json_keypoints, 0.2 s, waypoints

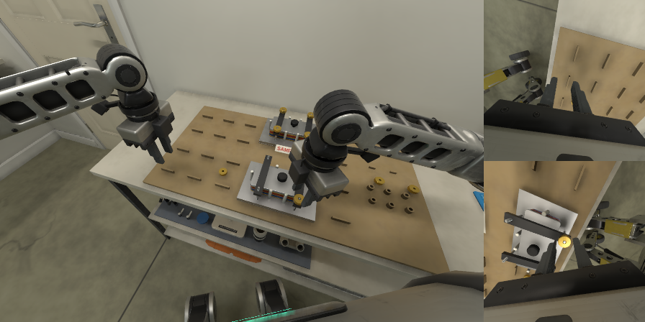R 300 -183 109, 0 0 -100, -99 -12 0, 33. L 456 130 133, 0 0 -100, 88 -47 0, 28. Base. Head -10 50. Camera 116 -13 474, 63 -11 -77, -17 -99 0
{"right": {"points": [299.8, -183.4, 228.5, 325.9, -180.1, 108.5, 273.1, -186.7, 108.6]}, "left": {"points": [456.0, 129.9, 253.4, 476.9, 119.2, 133.3, 434.4, 141.6, 133.5]}, "base": [0.0, 0.0, 0.000], "head": [-0.169, 0.871]}

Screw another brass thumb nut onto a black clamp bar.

{"right": {"points": [299.9, -183.4, 248.5, 325.9, -180.1, 128.5, 273.1, -186.7, 128.6]}, "left": {"points": [456.0, 130.0, 253.3, 476.9, 119.2, 133.2, 434.3, 141.6, 133.4]}}
